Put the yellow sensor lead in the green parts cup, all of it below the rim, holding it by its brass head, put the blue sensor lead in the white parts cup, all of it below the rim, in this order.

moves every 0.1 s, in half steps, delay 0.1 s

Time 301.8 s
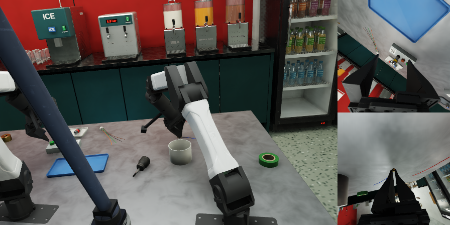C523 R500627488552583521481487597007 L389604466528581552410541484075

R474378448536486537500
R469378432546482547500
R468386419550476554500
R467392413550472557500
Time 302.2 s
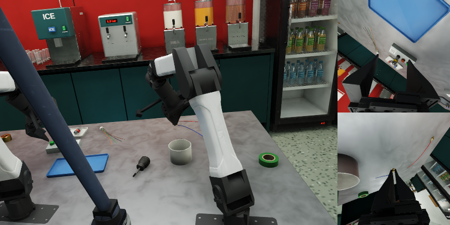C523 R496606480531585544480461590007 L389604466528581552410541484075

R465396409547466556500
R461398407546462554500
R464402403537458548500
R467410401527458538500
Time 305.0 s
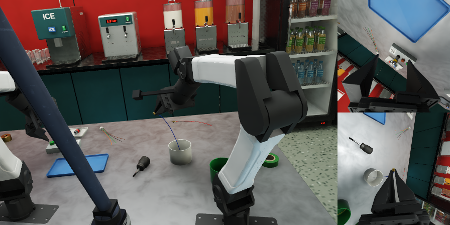C523 R482585443461568561471427562007 L389604466528581552410541484075

R530566480488454452500
R542572489481438437500
R552572497476426431500
R556568500472418433500
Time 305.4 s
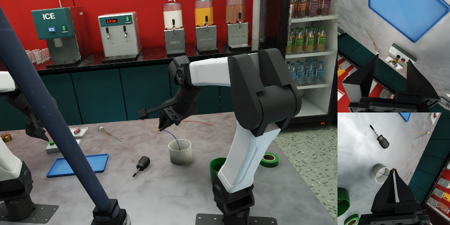C523 R487597440468583546436445555007 L389604466528581552410541484075

R556566500468412438500
R556564500466410441500
R547556500464406447500
R539544503466404455500
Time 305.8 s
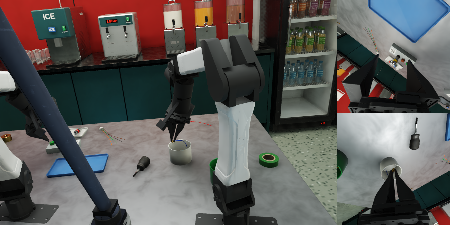C523 R496608440486597517403483518007 L389604466528581552410541484075

R519526509467400464500
R506512515470396469500
R498504520470392473500
R496502521471394478500
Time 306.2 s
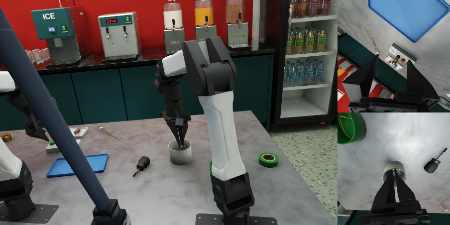C523 R500612441505600496408503461007 L389604466528581552410541484075

R499508522477404485500
R502516522488418495500
R506526522499436510500
R510540524509450523500
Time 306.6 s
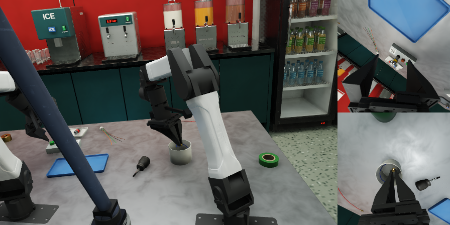C523 R500614446515599492445501416007 L389604466527581552410541484075

R510546522514458531500
R513542522517464537500
R512534521515470533500
R509526516512476525500
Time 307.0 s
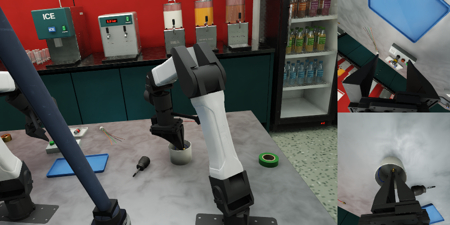C523 R502621449499600500463499407007 L389604466528581552410541484075

R505516509507486517500
hold
hold
R501500502
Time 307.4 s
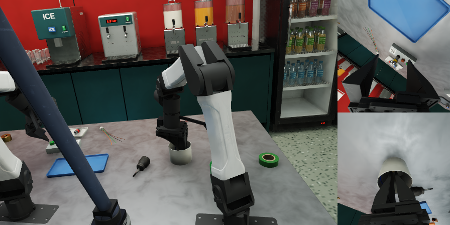C523 R503624450490599503471500404007 L389604466528581552410541484075

R500500500500500500500
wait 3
R500500500500500500510
R500500500500500500509
hold
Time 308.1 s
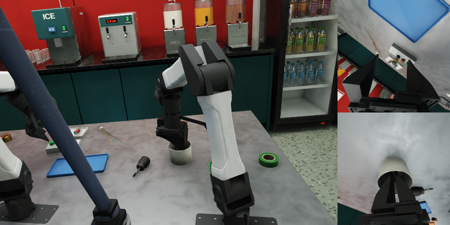C523 R502624450490599503471500404016 L389604466528581552410541484075

hold
hold
R500498500
R501494502501500502500
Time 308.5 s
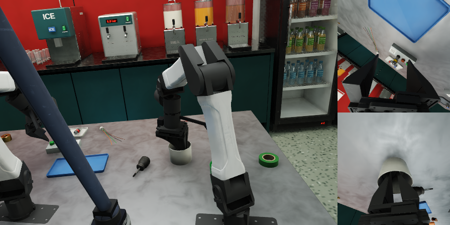C523 R502624450490599503471500404016 L389604466528581552410541484075

R503478501
R501458502
R501436502
R499424503
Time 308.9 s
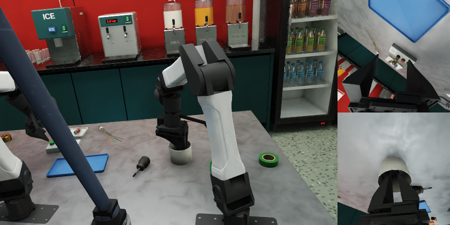C523 R503621450490599503471500404016 L389604466528581552410541484075

R498436504503502505500
R499456505505506509506
R495468512510514517500
R492468521516520528506
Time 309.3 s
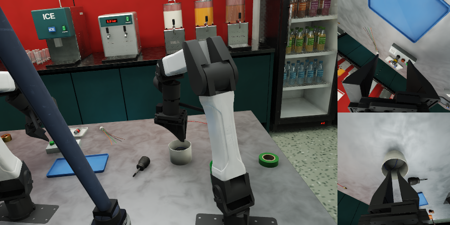C523 R502612451487599505469501405022 L389604466528581552410541484075

R488460530524528541500
R484458532529530553506
R484456532529530557500
R483454533530526559505
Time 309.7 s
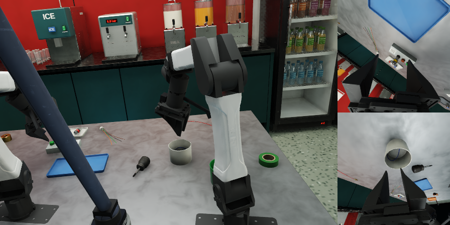C523 R500605456466591522454504411034 L389604466528581552410541484075

R483456531528520555500
R486460527525514550500
R490468522521508539500
R493478516515506526500
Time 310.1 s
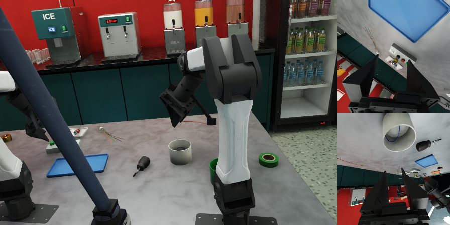C523 R498598461443572540443501418039 L389604466528581552410541484075

R495486508
R497492502504502507500
hold
R500500500
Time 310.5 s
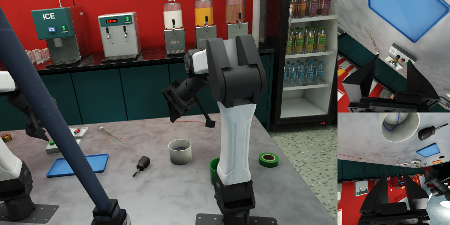C523 R497596463438565545442500419039 L389604466528581552410541484075

hold
hold
hold
hold
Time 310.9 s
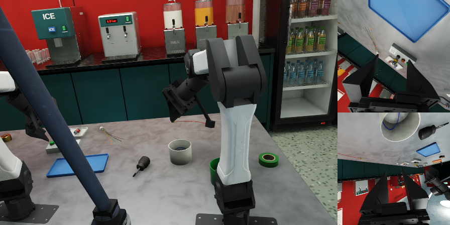C523 R497596463438565545442501419039 L389604466528581552410541484075

hold
hold
hold
